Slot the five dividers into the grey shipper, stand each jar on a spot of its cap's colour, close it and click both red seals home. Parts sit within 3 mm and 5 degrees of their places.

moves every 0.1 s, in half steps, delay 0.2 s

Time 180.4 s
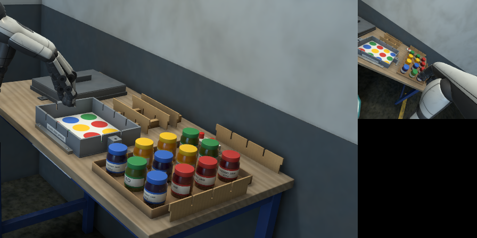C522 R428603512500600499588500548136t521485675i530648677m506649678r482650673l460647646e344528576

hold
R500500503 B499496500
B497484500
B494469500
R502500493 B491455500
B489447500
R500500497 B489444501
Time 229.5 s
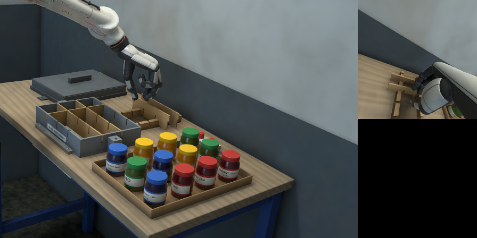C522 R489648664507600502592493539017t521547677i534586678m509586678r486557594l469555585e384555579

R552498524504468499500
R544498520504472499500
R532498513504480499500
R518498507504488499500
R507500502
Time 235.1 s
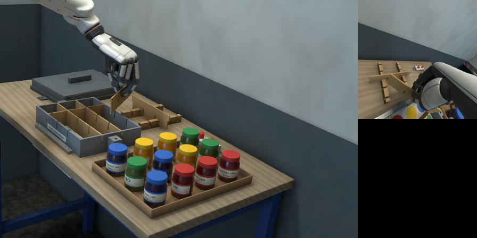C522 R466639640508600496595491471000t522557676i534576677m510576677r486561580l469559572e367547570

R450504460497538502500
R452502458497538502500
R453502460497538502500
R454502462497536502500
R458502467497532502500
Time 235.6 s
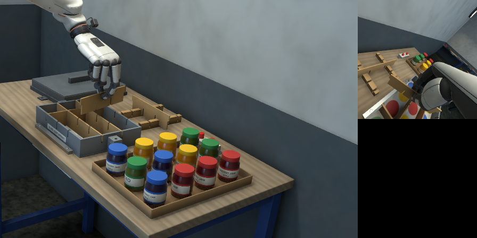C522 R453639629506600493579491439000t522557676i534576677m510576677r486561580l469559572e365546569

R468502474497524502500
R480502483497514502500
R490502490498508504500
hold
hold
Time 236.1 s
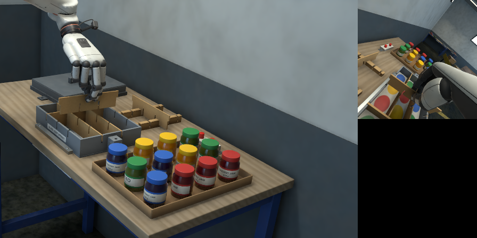C522 R446640624504600491566491425000t522557676i534576677m510576677r486561580l469559572e364546569

hold
hold
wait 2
R499504496500498500500
R499510496
R500514497
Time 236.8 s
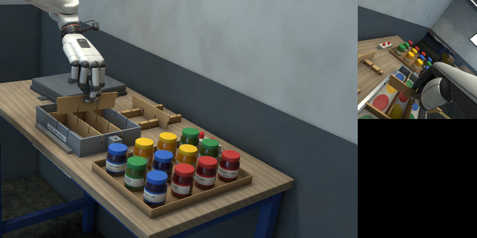C522 R446640624503600491566491426000t522557676i534576677m510576677r486561580l469559572e364546569

R500518497
R500522497
R499522498
R499520498
R499520498
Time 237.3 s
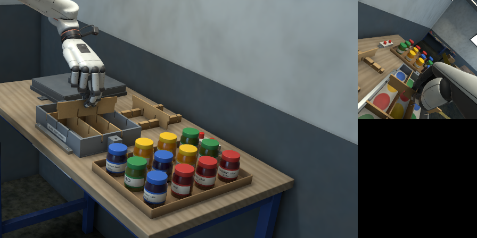C522 R446646623502600491566492426000t522557676i534576677m510576677r486561580l469559572e365547571

R500516497
R500512497
R502508499
R504510502
R503512500502498499500
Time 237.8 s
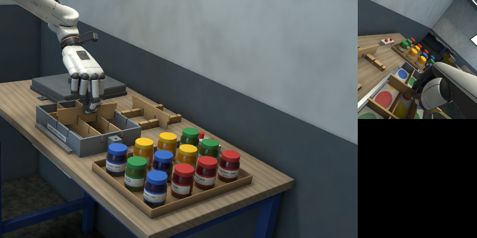C522 R446650624503600491566491426000t522557676i534576677m510576677r486561580l469559572e366547572

R499514498503498498500
R498516497503500498500
R498518497505500496500
R496520495
R498518497502500496500
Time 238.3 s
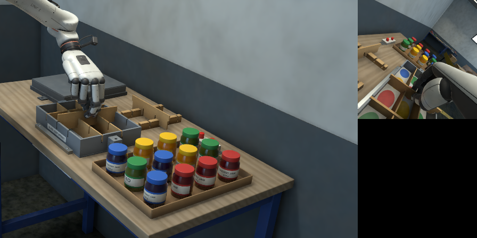C522 R447655624504600493567492426000t522557676i534576677m510576677r486561580l469559572e367547573

R499512498502500496500
R499506498
hold
R500500497
hold
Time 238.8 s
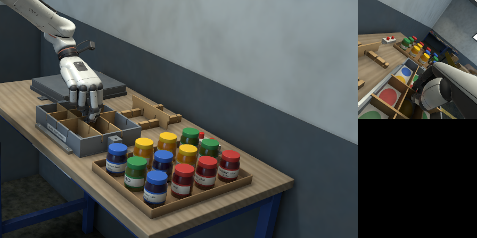C522 R446658624507600495567492426000t522557676i534576677m510576677r486561580l469559572e366548573

hold
R499498498t502519493i498492497m498490495
Rt501507498i499497499m499497499
Rt500499500i500501500m501500500
Rt500499500i500501500m501501500
Rt500499500i500502500m500502500
Rt500498500i500502500m500502500
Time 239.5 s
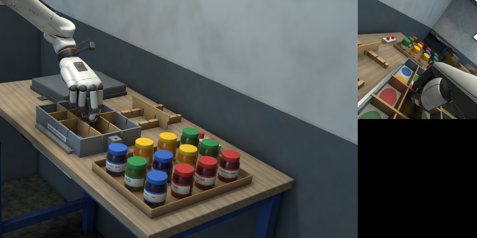C522 R446658624507600495567492426002t522554676i534578678m510577678r486561580l469559572e366548573

Rt500496500i500504500m500506500r500499502l500499502
Rt500495500i500504500r500500505
Rt500497500m499504500r500497508l501497507
Rr500498505l501498505
Rr500496506
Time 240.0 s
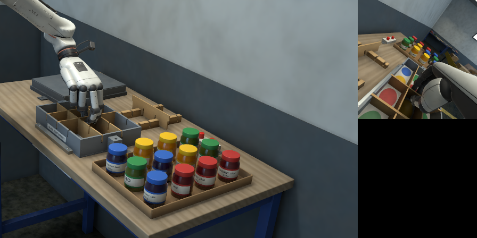C522 R446658624507600495567492426013t522549676i534583678m509584678r486559586l469556578e366548573

Rr500498505l501500502
Rl501500502
Rr500500503l500500502
Rr500501502l500500502
R500494497l500500502
R500472497l501500502
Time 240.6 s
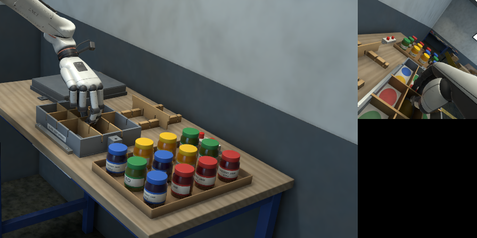C522 R446658624507600495567492426013t522549676i534583678m509584678r486557593l469556582e366548573

R502450499500498500500t499498500i500502500m500502500l501500502
R510448507500490500500
R522460516500480500500
R533478525500470500500
R540490530500464500500
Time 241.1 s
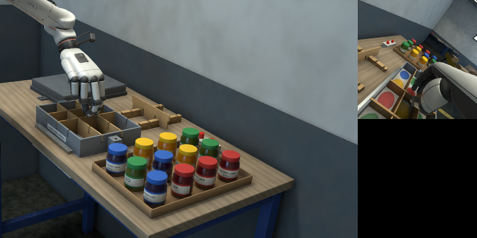C522 R448649625507600495570491429016t521548676i534585678m509586678r486557594l470556584e364546570

R541498532500462500500
R539500533502460499500
R538500531502462499500
R541498532502462499500
R541498532502462499500
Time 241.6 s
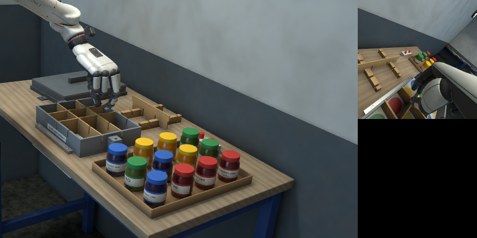C522 R460647635507600496591492460017t521547676i534585678m509586678r486557594l470556584e366546569

R541500532503460498500
R541500532503460498500
R541500532502462499500
R541498532502462499500
R541498532504462499500
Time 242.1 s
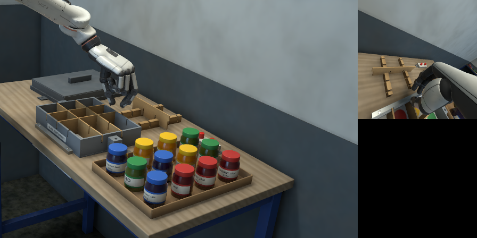C522 R470647643508600498599492492017t521547676i534585678m509586678r486557594l470556584e369547570

R540498530504462499500
R541498532502462499500
R541500532502462499500
R541500532504462499500
R540498530504462499500
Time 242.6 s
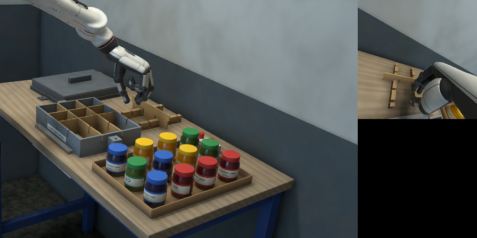C522 R482647654508600501595492531017t521547676i534585678m509586678r486557594l470556584e376550572

R540496530504464499500
R539498529503466500500
R535500527503468500500
R527500520504474499500
R518498514503482498500
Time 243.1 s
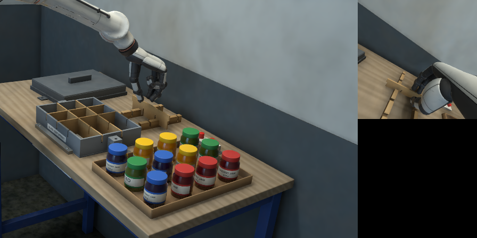C522 R492647661507600503581493558017t521547676i534585678m509586678r486557594l470556584e387555576

hold
R501498502503498500500
hold
hold
hold
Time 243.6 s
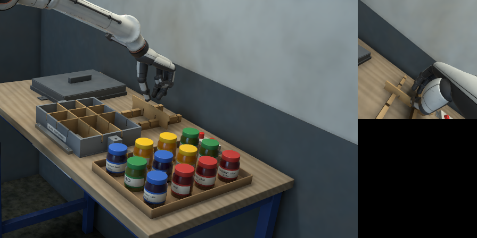C522 R495647664507600505574492566017t521547676i534585678m509586678r486557594l470556584e390557577

R494514499
R492528499
R493536498
R499532498502500499500
R499530498
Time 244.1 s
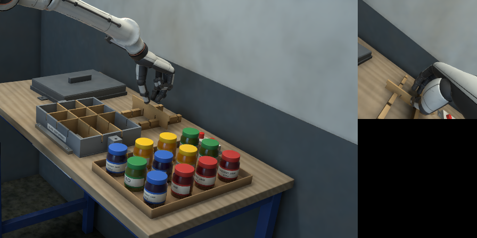C522 R495652665506600505574492566017t521547676i534585678m509586678r486557594l470556584e390558578

R499522498
R499510498
hold
hold
Rt500503500i500498500m500497500
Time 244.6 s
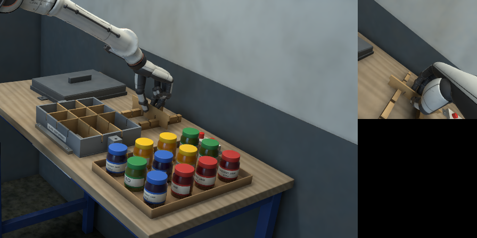C522 R495658665507600506574491566017t521547676i534585678m509586678r486557594l470556584e392559578

Rt500505500i500496500m500495500
Rm500495500
Rt500504500i499496500m500495500
Rt500504500i500496500m500495500
Rt500504500i500496500m500495500
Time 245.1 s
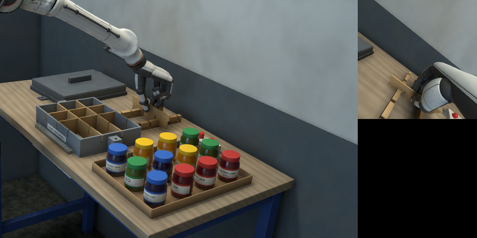C522 R495658665507600506574491566005t521553677i534580678m509579678r486557594l470556584e392559578

Rt500504500i500495500m500495500
Rt500499500i500495500m500500499
Rt501506498i499498499m500497498
Rt502517494i498495497m499493496r500500496l500500497
Rt503527490i497491496m499488495
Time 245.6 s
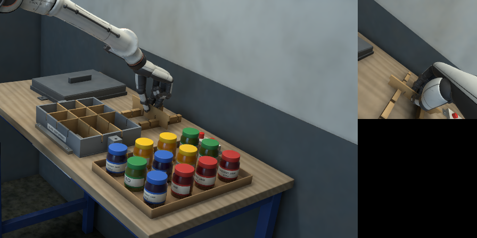C522 R495658665507600506574491566001t521553677i534576678m509576678r486557594l470556584e392559578

Rt503527489i497489495m499487494r500500496l501501496
Ri497488495r500500496l501501496
Rr500500496
Rr500501496l500501497
Rr500501496l500501497
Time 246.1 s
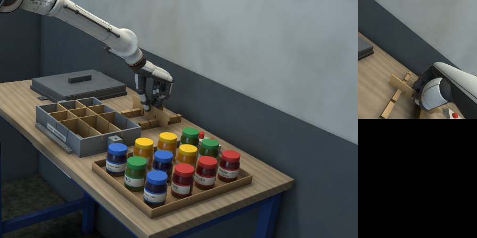C522 R495658665507600506574491566000t521557676i533576677m509575678r486557587l470557578e392559578

hold
R499494498m498487493r499501496l500501497
R499474498
R499448498
R498426497500502500500r500502498l500501499
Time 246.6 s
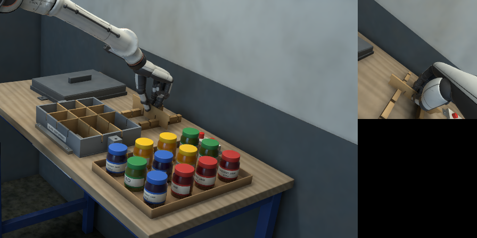C522 R494656665507600506574491566000t521556676i533576677m508575677r486559581l469559574e391558578

R497422492500504500500
R489436481500514500500
R479454468498524501500
R470476460497532500500
R470492455497536500500
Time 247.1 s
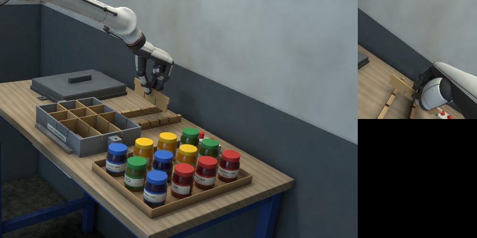C522 R491638660507600505582491556000t521556676i533576677m508575677r486560580l469560573e384553574

R467502455497538500500
R467502455496538501500
R466502453496538501500t502525490i498489496r499501499
R467500452497538500500
R468502454496538501500
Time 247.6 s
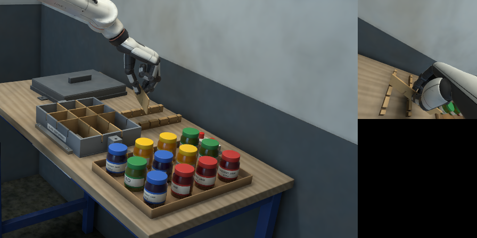C522 R484638649508600502596491527000t521557676i533577678m508575677r486560579l469560572e374548569

R466502453496538501500
R466502453496538501500
R468502454496538501500
R468502454497540502500
R466502453497540502500
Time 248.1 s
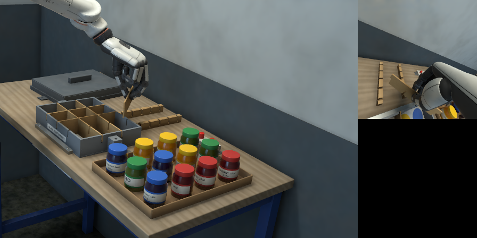C522 R476639637509600498599491492000t521557676i533577678m508575677r485561579l469560572e367546566

R466502453497538502500
R467502455497536502500
R467502452497538502500
R467504452497540502500
R467504452497540502500
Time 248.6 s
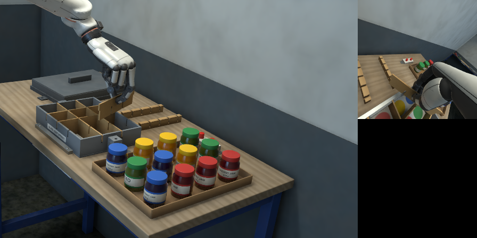C522 R467639624507600495590492458000t521557676i533577678m508575677r485561579l469560572e365545564

R468504454495538504500
R468502457495536504500
R471502461497532502500
R479502471497524502500
R487504480497514502500
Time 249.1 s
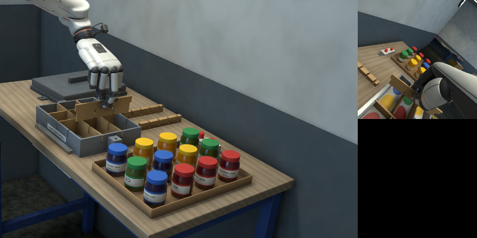C522 R458639612504600492569492428000t521557676i533577678m508575677r485561579l469560572e364545564

R494504489497508502500
R496502495
hold
Rt501525490
hold
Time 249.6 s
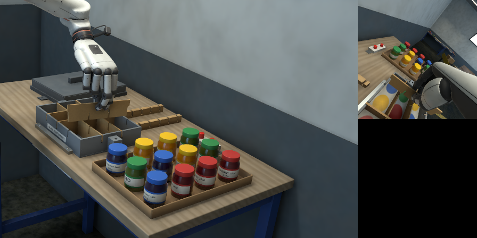C522 R457640610503600491566491425000t521557676i533577678m508575677r485561579l469560572e365545565

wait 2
R502502499502494499500
R503504498502490499500
R500506497
R502508499
R500512500
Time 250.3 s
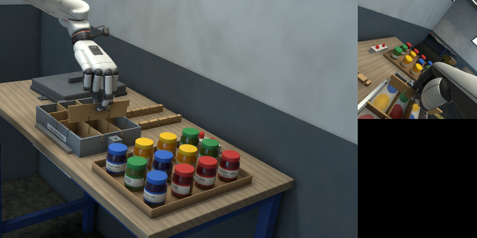C522 R458641610503600491569491428000t521557676i533577678m508575677r485561579l469560572e364545564

R499518498
R498522497
R499522498
R502520499
R500518497
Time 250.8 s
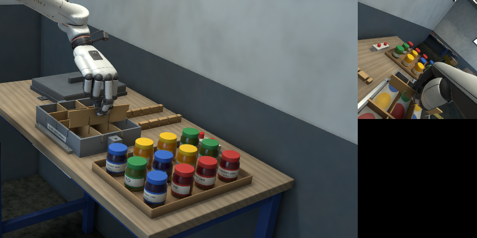C522 R458646610503600491569491428000t521557676i533577678m508575677r485561579l469560572e366545566

R499516498
R499512498
R500510500
R503510500
R503512500
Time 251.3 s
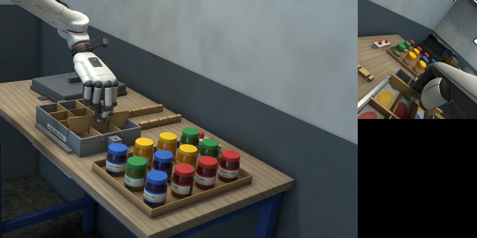C522 R458650611503600491569491428000t521557676i533577678m508575677r485561579l469560572e367546567

R502514499502500499500
R499516498502500496500
R498520497504500495500t500524490
R496520498505500496500
R496516495503500498500
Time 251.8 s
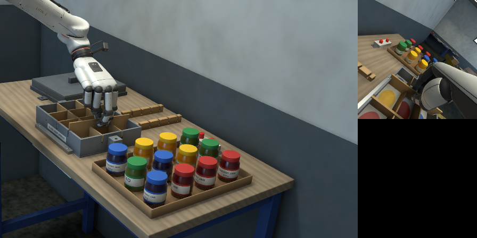C522 R458655611505600493569491428000t521556676i533576678m508575677r485561579l469560572e368546568

R498510497
R498506497502500499500
R499502498
hold
hold
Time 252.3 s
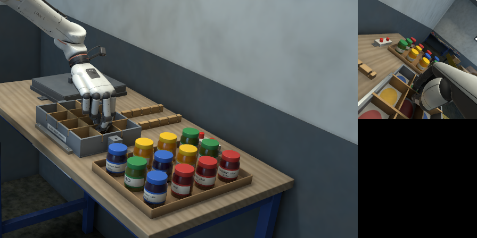C522 R458658611507600494568491428000t520556676i533576678m508575677r485561579l469560572e368546568

Rt500513496i499494498m500493497
Rt499500500i500499500m500499500
Rt500499500i500501500m500501500
Rt500499500i500502500m500502500
Rt500499499i500502499m500502499
Rt500498500i500503500m500503500
Rt500495500i500504500m500506500r500498505l501497503
Ri500504500l500498504
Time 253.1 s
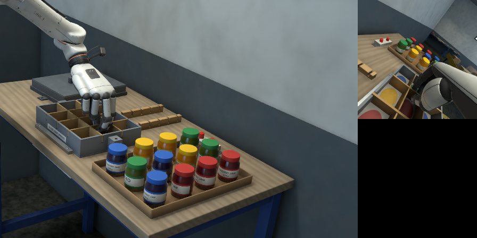C522 R458658611507600494568491428005t521553676i533580678m508578677r485561579l469560572e368546568

Rt501498500r501496506l501497507
Rr500499508l501499504
Rr500499506
Rr500501505l501500502
Rr500500503l500500502
